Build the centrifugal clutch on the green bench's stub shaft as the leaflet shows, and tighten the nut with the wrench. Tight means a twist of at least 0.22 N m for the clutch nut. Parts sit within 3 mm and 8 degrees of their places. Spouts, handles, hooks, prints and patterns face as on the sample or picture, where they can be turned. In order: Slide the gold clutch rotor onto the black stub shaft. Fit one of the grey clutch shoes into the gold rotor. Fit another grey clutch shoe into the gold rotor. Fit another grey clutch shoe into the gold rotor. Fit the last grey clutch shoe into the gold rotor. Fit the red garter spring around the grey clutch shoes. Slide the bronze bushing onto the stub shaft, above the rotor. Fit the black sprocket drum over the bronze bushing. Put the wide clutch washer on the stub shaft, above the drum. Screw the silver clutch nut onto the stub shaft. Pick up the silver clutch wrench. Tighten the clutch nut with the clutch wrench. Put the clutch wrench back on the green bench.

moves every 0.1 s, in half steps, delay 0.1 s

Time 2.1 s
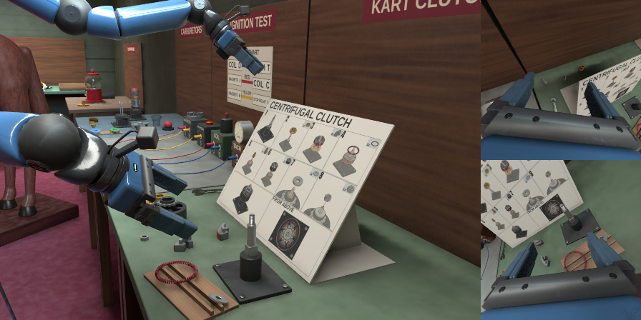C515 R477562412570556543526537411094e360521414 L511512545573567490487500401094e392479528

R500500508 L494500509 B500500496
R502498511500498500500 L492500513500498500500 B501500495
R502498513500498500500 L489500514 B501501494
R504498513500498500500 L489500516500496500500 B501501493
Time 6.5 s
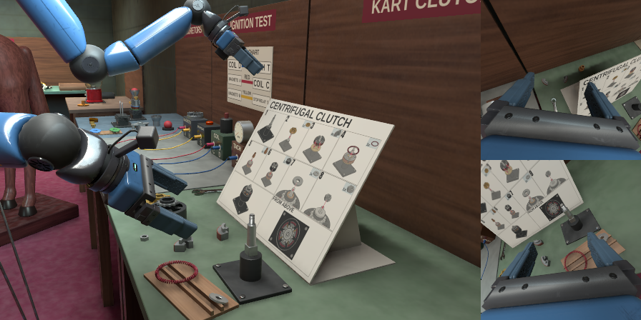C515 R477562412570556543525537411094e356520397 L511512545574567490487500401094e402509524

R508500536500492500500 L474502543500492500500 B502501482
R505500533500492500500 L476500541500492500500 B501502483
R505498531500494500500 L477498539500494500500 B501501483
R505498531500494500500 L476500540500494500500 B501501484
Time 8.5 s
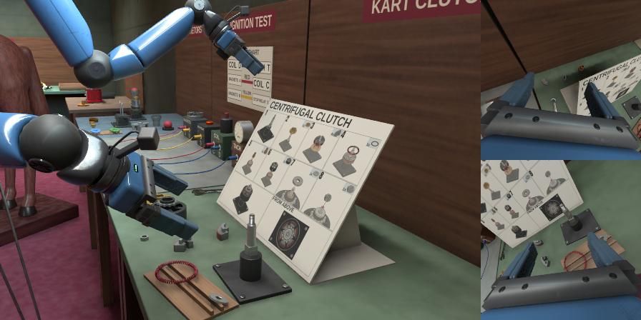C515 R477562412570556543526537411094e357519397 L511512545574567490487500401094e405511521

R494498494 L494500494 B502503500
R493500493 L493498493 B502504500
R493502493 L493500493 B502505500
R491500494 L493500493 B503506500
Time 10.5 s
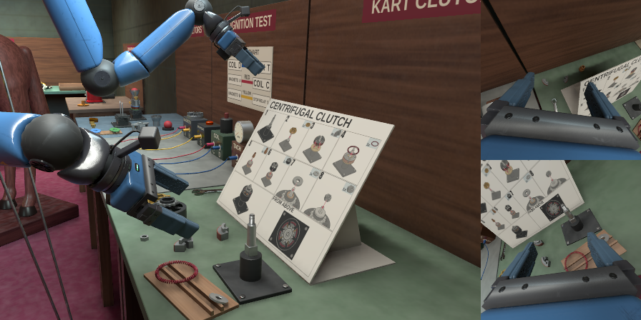C515 R477562413570556543526537411094e359521409 L512512546574567490487500401094e407517526

R493500493 L493500493 B502505500
R494500494 L494500494 B502504500
R495498496 L495498496 B502503500
R495500496 L495498496
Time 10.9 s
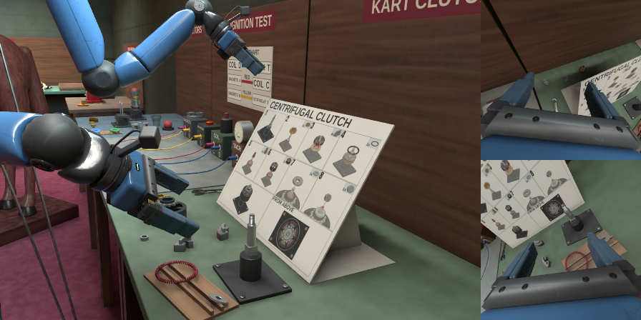C515 R477562413570556544526537411094e360521410 L512512546574567490487500401094e407517527

R498500497
hold
hold
hold
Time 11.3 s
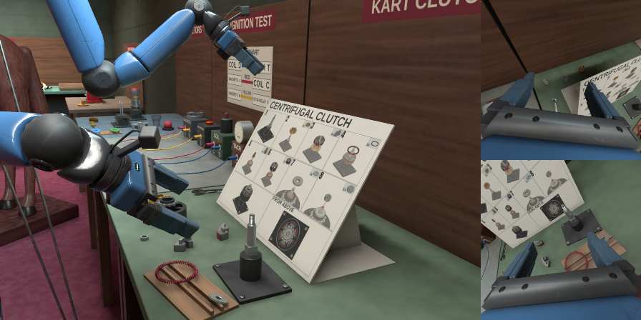C515 R477562413570556544526537411094e360521410 L511512546574567490487500401094e407517527

hold
hold
hold
hold
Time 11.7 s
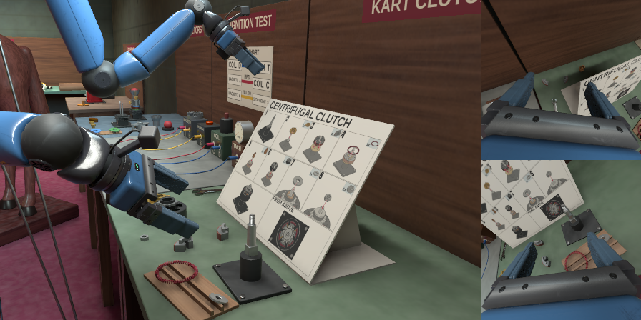C515 R477562413570556544526537411094e360521410 L512512546574567490487500401094e407517527

hold
hold
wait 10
R492490524498488501476 L506496501499502498460
R484480552494474502500 L511496502499502496460
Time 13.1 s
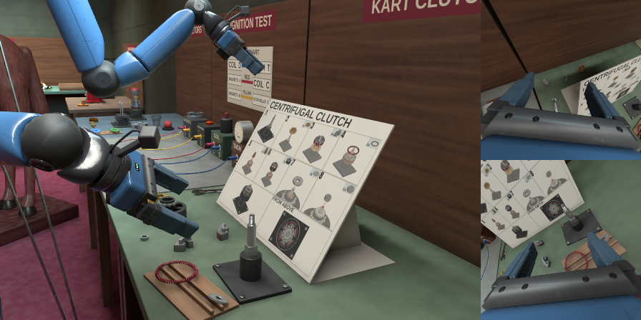C515 R477562413570556544527537411094e360521411 L512512546574567490487500401094e407517527

R477472578491462501500 L528512506500506493460
R472470595490454499500 L543530510499510488460
R469472605490448499500 L554540512497510485468
R467476606489446498500 L555546511497512485500
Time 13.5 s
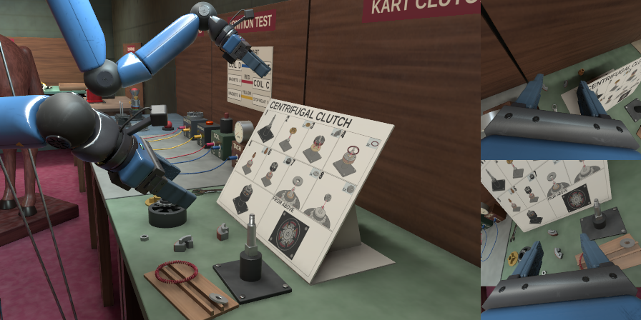C515 R471556431554560559552531421070e362521411 L519516547577562485481500402049e409517528

R467476606489448498500 L546540508497510488500
R465478605491448497500 L533528507498506489500
R464478604491446494500 L517514503498504494500
R464478604493446493500
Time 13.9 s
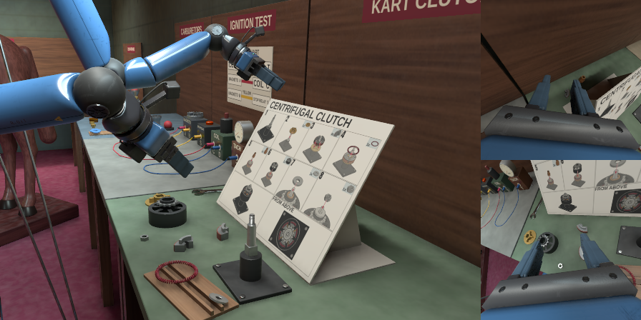C515 R464551455530565570580524445070e368520414 L528523549581555479475500403039e411516530

R465478603492448491500
R465480603493448490500
R467480602496448491500
R467480602496448491500
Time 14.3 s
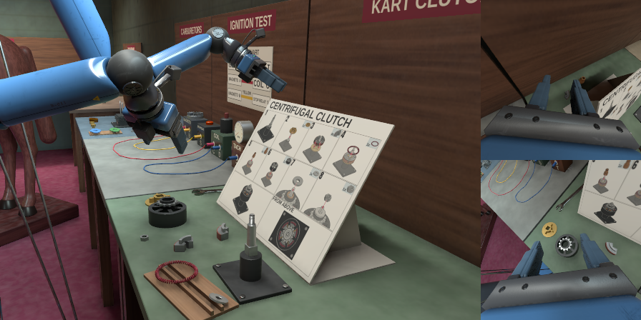C515 R456547477505568573597515479070e377517419 L528523549581554478474500403039e411516530

R467482602498448489500
R467482602498448489500
R467484599499448488500
R468486596502450489500
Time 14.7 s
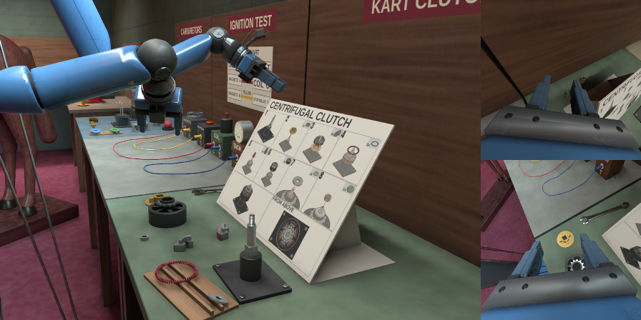C515 R449543500482570569598507519070e388512430 L528523549581554478474500403039e411516530

R473492578503458491500
R481496558503470493500
R490498531501484497500
hold
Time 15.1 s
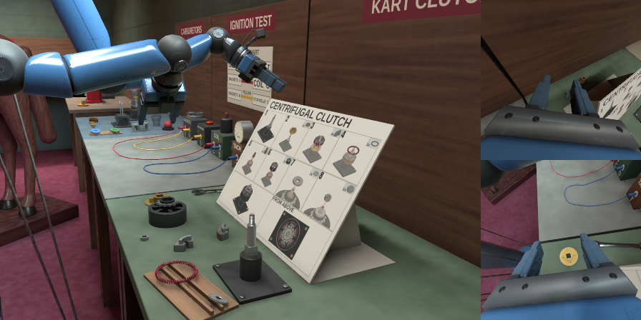C515 R444542516467571563589500546070e394506439 L528524549581554478474500403039e411516530

hold
hold
hold
hold
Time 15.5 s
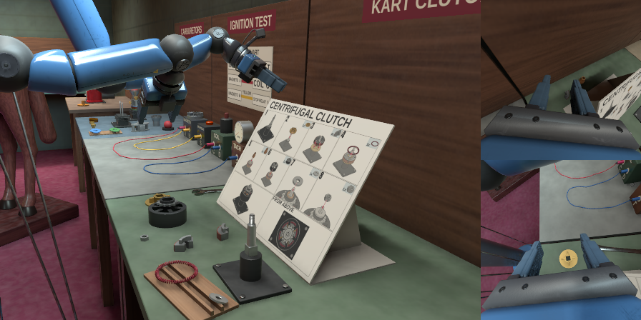C515 R444542516467571563589500546070e394506439 L528523549581554478474500403039e411516530

R500504500 L501502502
R500512500e499512498 L500510500e500512500
R500522500e500524500 L500522500e499524498
R500532500e500536500 L499534498e499536498
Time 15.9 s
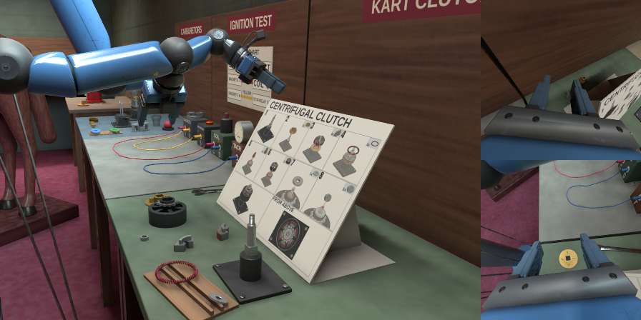C515 R444545516467571563589501546070e394509439 L528526549581554478474500403039e411518530

R500542500e500542500 L500542500e499542498
R500552500e499544498 L500552500e497544499
R500548500e499542498 L500550500e497542499
R500542500e499540498 L498542501e499540498
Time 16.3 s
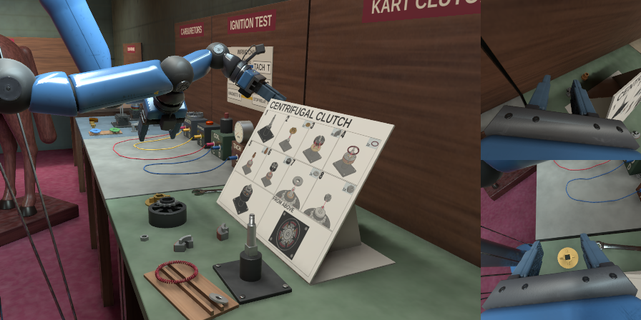C515 R444555516467571563589501546070e394518439 L528537549581554478474500403039e411527530

R500540500e500540500 L498538501e499540498
R499540498e500542500 L499540498e499540498
R499540498e499542498 L499540498e499542498
R500540500e500542500 L500542500e500542500
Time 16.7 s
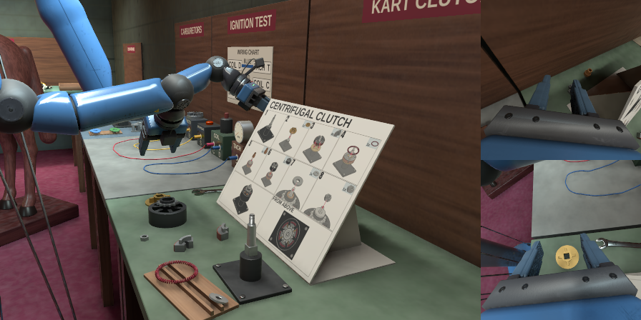C515 R444564516467571563589500546070e394527439 L528546549581554478474500403039e411537530

R500540500e500542500 L500540500e500542500
R500540500e500542500 L500540500e500542500
R500542500e500542500 L500542500e500542500
R500542500e500542500 L500542500e500542500
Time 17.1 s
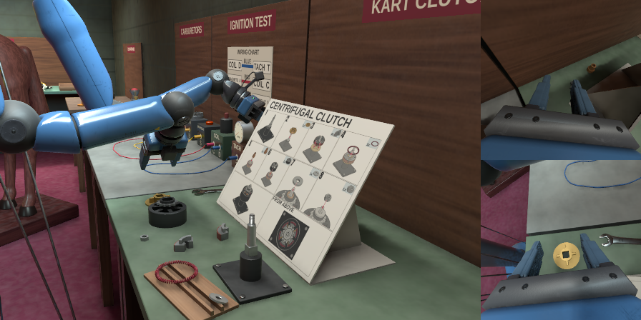C515 R444574516467571563589500546070e394536439 L528555549581554478474500403039e411546530

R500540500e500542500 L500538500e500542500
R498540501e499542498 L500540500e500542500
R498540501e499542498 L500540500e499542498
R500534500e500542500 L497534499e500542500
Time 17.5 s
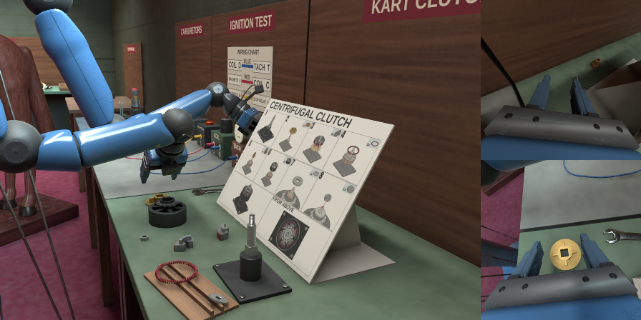C515 R444583516467571563589500546070e394546439 L528565549581554478474500403039e411555530

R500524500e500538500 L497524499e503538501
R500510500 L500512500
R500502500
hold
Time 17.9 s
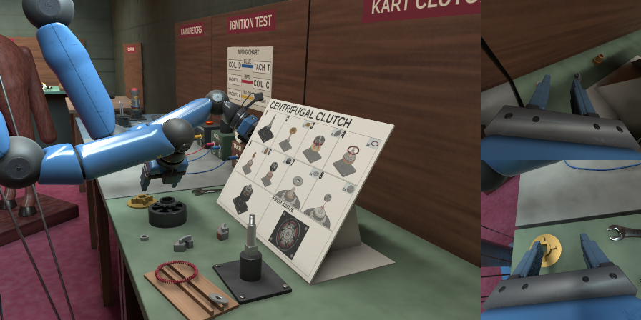C515 R444586516467571563589500546070e394550439 L528568549581554478474500403039e411560530

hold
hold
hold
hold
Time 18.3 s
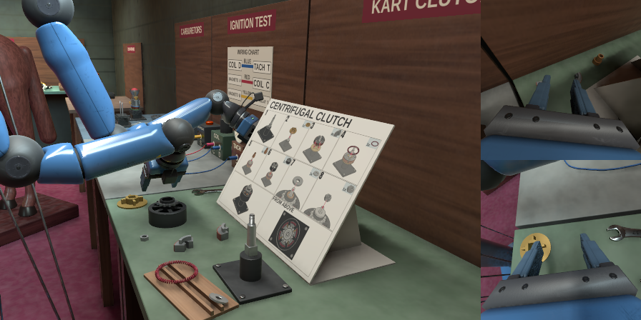C515 R444586516467571563589500546070e394550439 L528568549581554478474500403039e411560530

hold
R478492496506500501500
R453484491512500504500
R425488485518500509500
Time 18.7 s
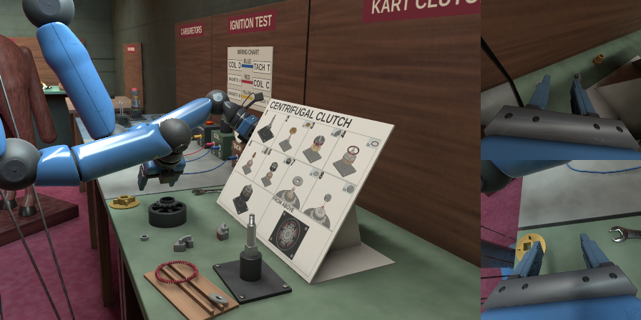C515 R439584515466568566589500546070e390553436 L528568549581554478474500403039e411560530

R411496482522498512500
R420508484518498509500
R442514488514500507500
R469510494
